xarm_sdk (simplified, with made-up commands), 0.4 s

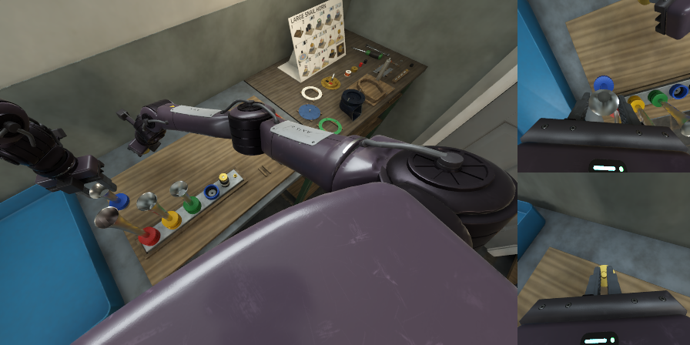R 731 82 113, 54 35 -77, 55 -84 0, 10. L 546 207 207, 0 0 -100, -25 -97 0, 51. Camera 114 -35 705, 41 -28 -87, -55 -83 0
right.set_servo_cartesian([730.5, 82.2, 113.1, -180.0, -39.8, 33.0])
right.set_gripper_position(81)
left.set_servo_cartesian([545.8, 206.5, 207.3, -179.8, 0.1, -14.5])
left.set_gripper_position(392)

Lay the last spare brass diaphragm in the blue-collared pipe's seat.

right.set_servo_cartesian([730.6, 82.3, 145.1, -179.9, -39.8, 32.9])
right.set_gripper_position(4)
left.set_servo_cartesian([545.7, 206.4, 207.3, -179.9, 0.1, -14.5])
left.set_gripper_position(316)
